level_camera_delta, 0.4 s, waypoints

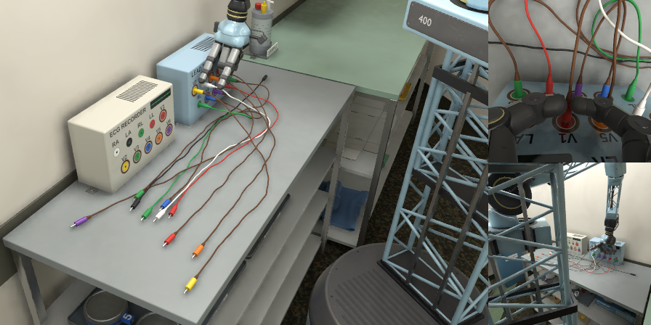R -25 684 1452, -13 99 -7, -37 -11 -92, 3, tips 0 -15 157, 30 125 157, 0 11 159, -30 126 156. Base. Camera 790, 2 57 82, 100 -4 0

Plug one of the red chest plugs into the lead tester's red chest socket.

R493498503501500502497t500511494i500502499m500483490r500506494 B500500500
